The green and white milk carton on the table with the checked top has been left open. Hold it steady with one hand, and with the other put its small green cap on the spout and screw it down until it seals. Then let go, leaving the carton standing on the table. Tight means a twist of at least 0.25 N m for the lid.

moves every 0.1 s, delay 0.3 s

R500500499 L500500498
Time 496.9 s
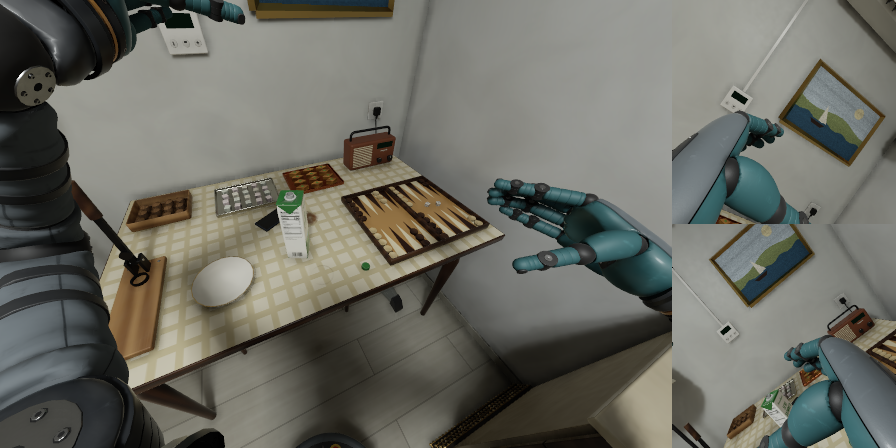C543 R552546301404512525522479595096t515488623i521606624m504606625r487607622l472604602e590598223 L460494344564508577570536438096t515512623i521394624m504394625r487393622l472396602e407554297

hold
R500499498
R499497498500499502500 L500499499
R497493497499498505500
R494490497498497508500e501498503
R492486496498495511500e502497503
R491482495497493514500e502497505
R491478494495492517500e501497507
R491475493494490520500e502496507
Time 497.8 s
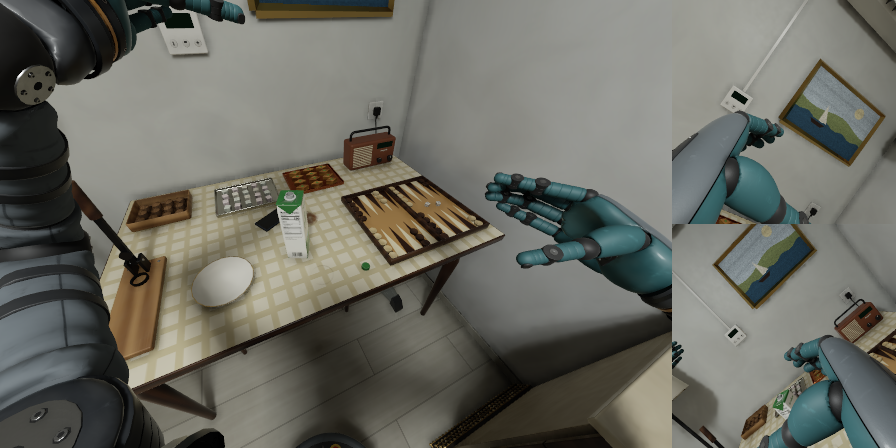C543 R549541300402502520519484597096t515488623i521606624m504606625r487607622l472604602e590597224 L460494344564508577570536438096t515512623i521394624m504394625r487393622l472396602e407554297

R490473492492488522500e502495508
R491470492490486524500e502495509
R493468492488484527500e502494509
R496468492485481528500e502494509
R498468493483479529500e502493510
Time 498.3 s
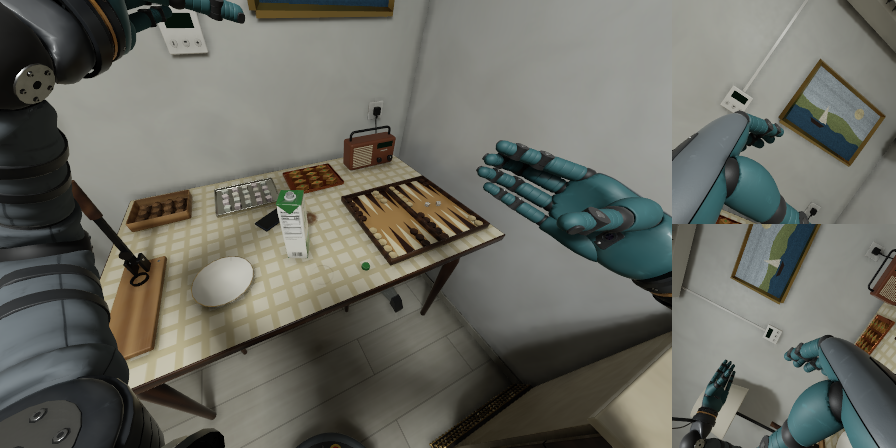C543 R544526297406465502501501600096t515488623i521606624m504606625r487607622l472604602e591595228 L460494344564508577570536438096t515512623i521394624m504394625r487393622l472396602e407554297

R499468496480477531500e503492511
R501471500477475532500e503492511
R503474504474472532500e503491511
R504477509471470532500
R504481514468469532500
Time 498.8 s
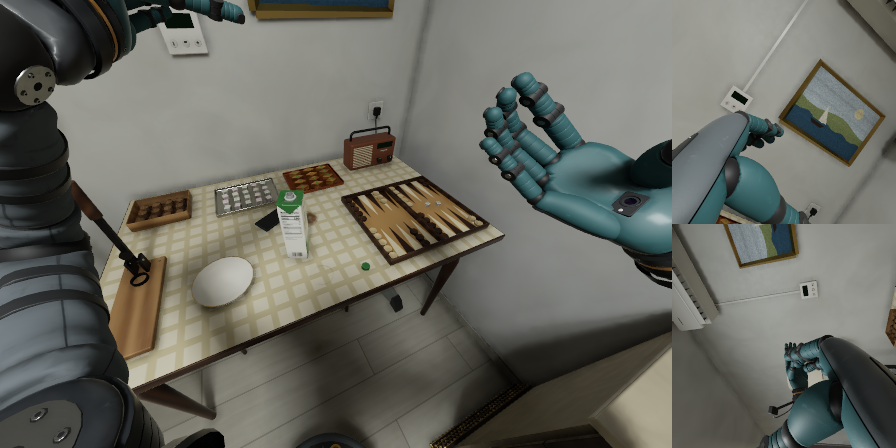C543 R544506294445417491453522586096t515488623i521606624m504606625r487607622l472604602e593591233 L460494344564508577570536438096t515512623i521394624m504394625r487393622l472396602e407554297

R503487518466468533500
R500494522465468533500
R497500526463468532500
R495506530462469532500
R494512531462471532500
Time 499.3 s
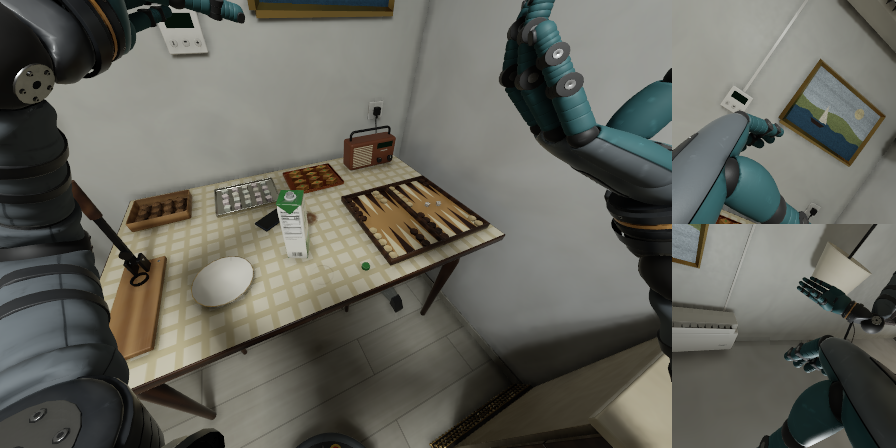C543 R548497305500406533405510528096t515488623i521606624m504606625r487607622l472604602e595585239 L460494344564508577570536438096t515512623i521394624m504394625r487393622l472396602e407554297

R491517531462473533500
R488521529462475533500e499488512
R486524527462478532500e500486511
R485527523462481532500e499487511
R483530520463483532500e498488511
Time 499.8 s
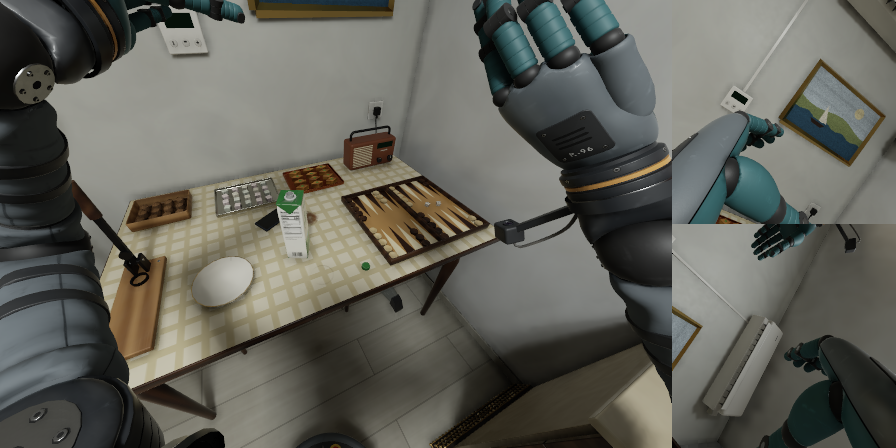C543 R544507326511459590414451488096t515488623i521606624m504606625r487607622l472604602e595578246 L460494344564508577570536438096t515512623i521394624m504394625r487393622l472396602e407554297

R482531516464487532500e498487511
R483532513464490531500e498487510
R484533509464493530500e498487509
R485533506466496529500e497487509
R486532503468499527500e496489509
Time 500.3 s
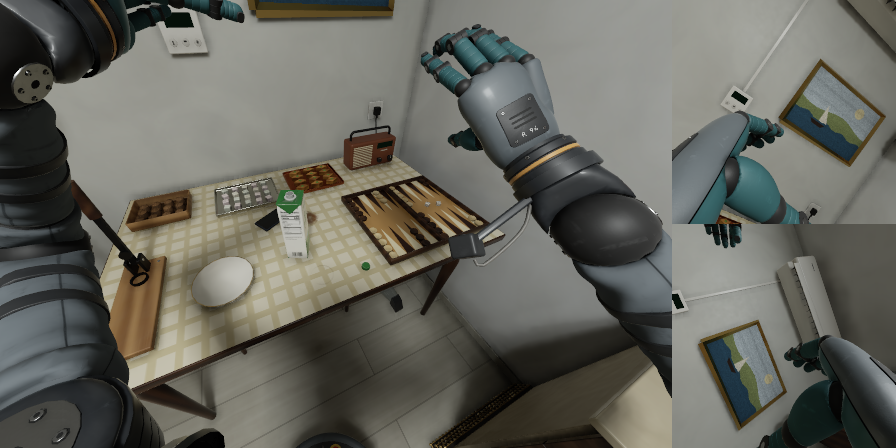C543 R534526337487528595459411520096t515488623i521606624m504606625r487607622l472604602e594571252 L460494344564508577570536438096t515512623i521394624m504394625r487393622l472396602e408553297

R488531501469502525500e496488509
R491530498470505523500e498487507
R494529496472507521500e498487506
R496527495475509519500e497488506
R497524495477510516500e497489506
